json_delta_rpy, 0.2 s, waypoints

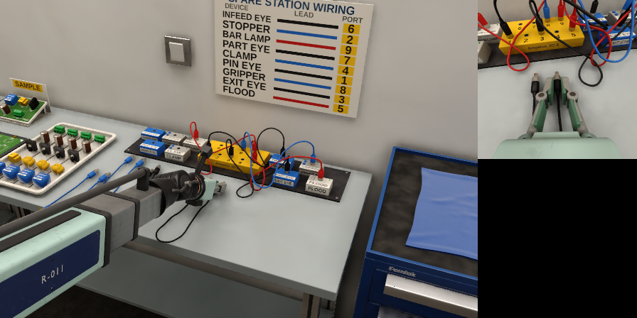R 837 -11 19, 86 -9 -50, -10 -99 0, 13. Base. Camera -130 -475 753, 79 33 -52, 39 -92 1

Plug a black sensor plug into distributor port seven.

{"arm": {"position": {"x": 0.0, "y": -0.1, "z": 28.3}, "rotation": {"roll": 0.3, "pitch": -0.3, "yaw": 0.5}, "grip": 0.00}, "base": {"forward": 0.0, "left": 0.2, "turn_left": 0.0}}
